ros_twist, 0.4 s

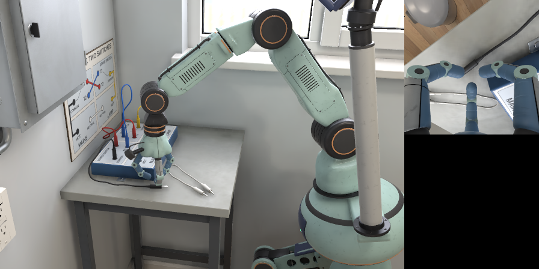R 472 146 826, 2 1 -100, 47 -88 0, 26, tips 0 -21 132, 18 10 133, -18 11 133. Base. Camera 167 1156 1465, 15 -89 -43, -99 -17 1

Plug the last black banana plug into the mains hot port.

twist: {linear: {x: 0.007, y: 0.005, z: -0.034}, angular: {x: 0.03, y: -0.04, z: -0.51}}
gripper: {position: 0.026}
thumb: {thumb_x: 0.000, thumb_y: 0.000, thumb_z: 0.000}
index: {index_x: 0.000, index_y: 0.000, index_z: 0.000}
middle: {middle_x: 0.000, middle_y: 0.000, middle_z: 0.000}
cmd_vel: {linear: {x: 0.000, y: 0.000}, angular: {z: 0.000}}
